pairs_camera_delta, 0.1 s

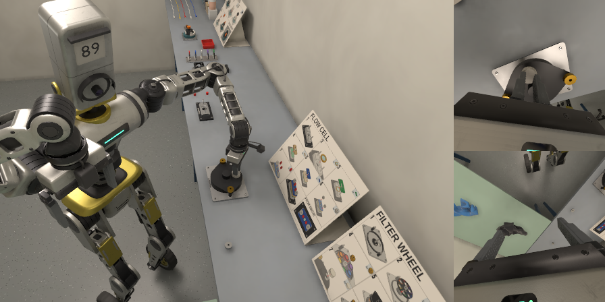R -281 100 643, -3 73 68, 55 -56 62, 110. L 39 76 1267, -3 73 68, -40 62 -68, 16. Base. Camera 1833, 3 -73 -68

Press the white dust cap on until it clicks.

L: position x=+0 y=+0 z=+0 rotation rx=+0.0 ry=+0.0 rz=+0.1 | base forward=+0 left=+0 turn_left=+0.0
